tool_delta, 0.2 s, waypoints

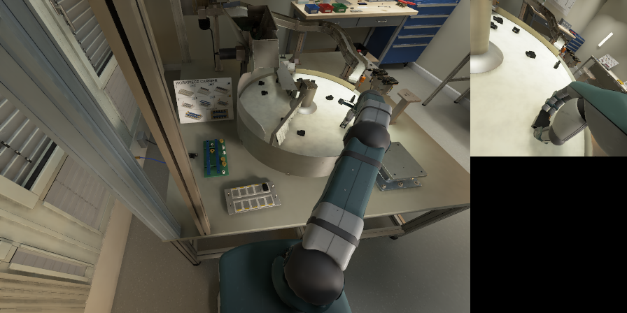R 558 651 730, -11 99 3, 65 5 76, 34, tips 15 20 124, 24 69 126, 6 69 126. Base. Camera 919, 0 79 62, 100 0 0

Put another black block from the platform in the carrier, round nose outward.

R501500490500500500485t501512498i499493499m500495499 B500500500
